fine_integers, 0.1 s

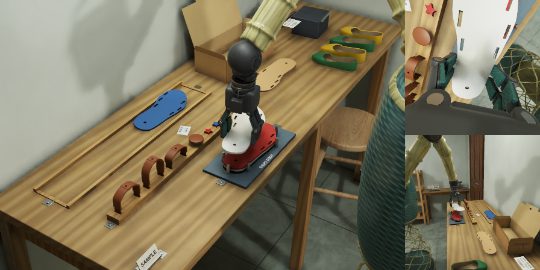R 552 -105 112, 1 0 -100, -100 -6 -1, 73. Base. Camera 41 1175 1080, 36 -73 -58, -90 -44 0
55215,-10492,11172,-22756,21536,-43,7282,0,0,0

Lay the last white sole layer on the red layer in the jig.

54797,-12325,9034,-20591,23623,-57,6401,3,0,1
